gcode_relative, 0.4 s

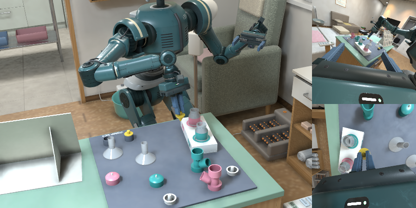R 442 -304 949, 30 -4 -95, -15 -99 0, 12. L 369 212 1052, 30 -95 -7, -95 -31 9, 110. Base. Camera 1396 -1237 1673, -68 58 -46, 67 74 -6

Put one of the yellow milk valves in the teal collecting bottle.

T1 G91 G1 X33.6 Y28.7 Z-2.3 A-0.1 B0.3 C3.6 S0.4
